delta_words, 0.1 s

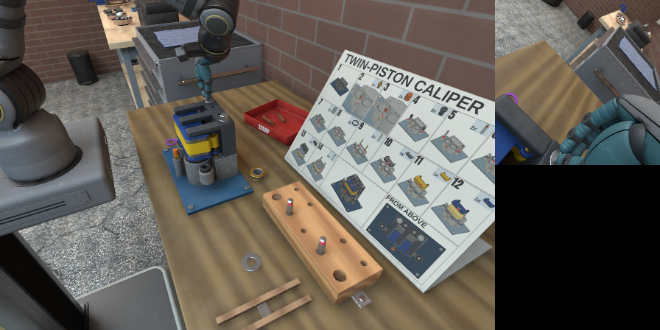R -104 272 632, 1 100 0, -40 0 91, 3, tips 15 31 103, 19 43 104, 6 49 105. Base. Camera 457, -2 62 79, 100 3 0

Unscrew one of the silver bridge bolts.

R right 1 down 7 near 1 ccw 42 close 3t499512495i499495498m499493496 B500500500
